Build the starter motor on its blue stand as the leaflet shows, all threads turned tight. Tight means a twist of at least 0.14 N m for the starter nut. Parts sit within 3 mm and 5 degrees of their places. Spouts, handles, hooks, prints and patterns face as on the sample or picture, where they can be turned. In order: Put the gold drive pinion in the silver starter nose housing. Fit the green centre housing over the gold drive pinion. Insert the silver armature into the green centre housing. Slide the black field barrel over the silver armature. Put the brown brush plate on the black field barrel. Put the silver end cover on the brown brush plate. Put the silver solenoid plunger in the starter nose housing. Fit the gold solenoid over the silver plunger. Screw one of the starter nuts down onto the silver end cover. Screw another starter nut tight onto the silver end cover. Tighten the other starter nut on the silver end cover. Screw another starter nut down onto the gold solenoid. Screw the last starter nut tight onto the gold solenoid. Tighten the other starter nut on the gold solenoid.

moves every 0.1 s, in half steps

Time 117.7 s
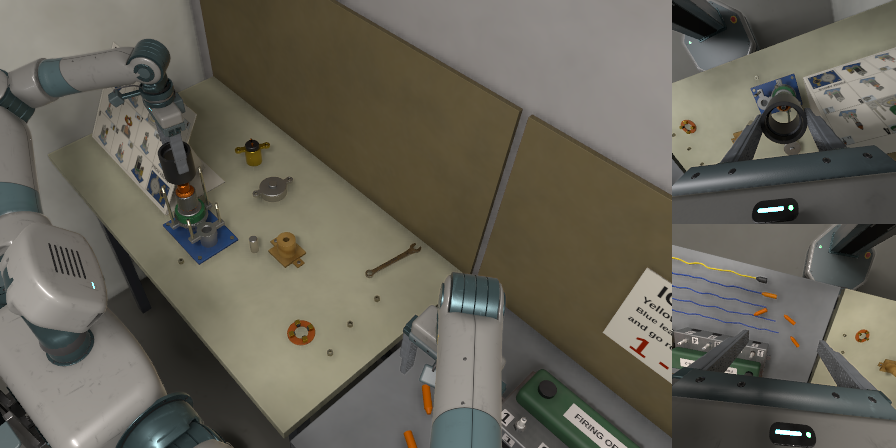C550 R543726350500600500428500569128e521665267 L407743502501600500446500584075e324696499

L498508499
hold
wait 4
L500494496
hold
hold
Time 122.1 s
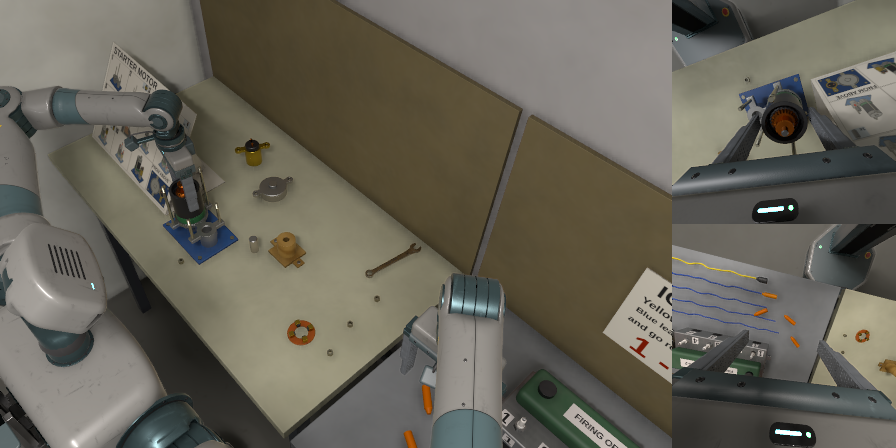C550 R543726350500600500428500569128e521665267 L407772501500600500447500585090e322708500

hold
L498500499
hold
L498478499
L498448499
L504408493500502500500
L511382483
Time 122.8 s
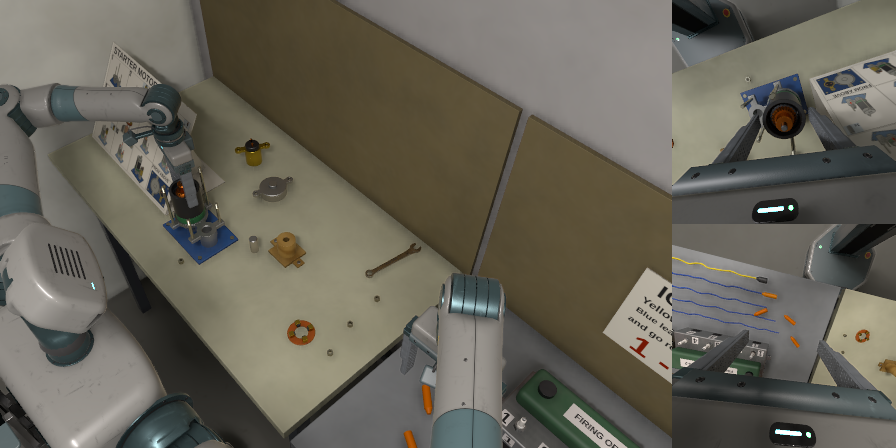C550 R543726350500600500428500569128e521665267 L407767501500600500447500585090e322706500

L535386460500504500500e547440505
L559408432500504500500e572436509
L581454412500506500500e594442514
L592496399500506500500
L596530392500506500500
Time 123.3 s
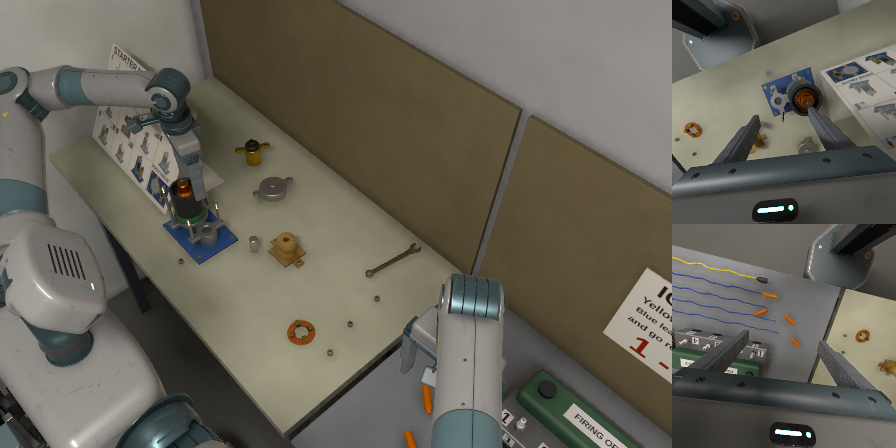C550 R543726350500600500428500569128e521664267 L416752492500600500449500586090e335696502

L596548392500506500500
L597554391500506500500e633484514
L597556391498506499500e638488508
L597556391498506499500e644492502
L597556391e648496495
